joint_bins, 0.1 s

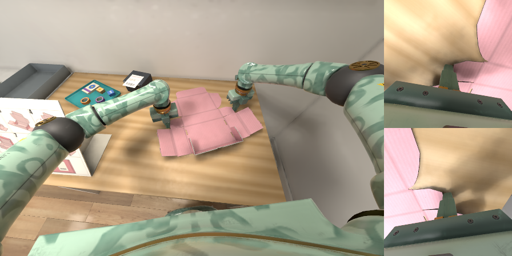R joints 95 34 -113 64 118 -76 41, 600 -286 14, 0 0 -100, 19 -98 0, 0. L joints 74 16 -79 77 97 -105 102, 535 70 13, 0 0 -100, 18 -98 0, 0. Torso joints 266. Base. Head -6 57. Camera 167 -8 528, 55 -6 -83, -11 -99 0

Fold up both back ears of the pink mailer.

131 129 128 132 129 126 131 1 130 127 128 129 131 125 131 1 128 128 128 128 128 128
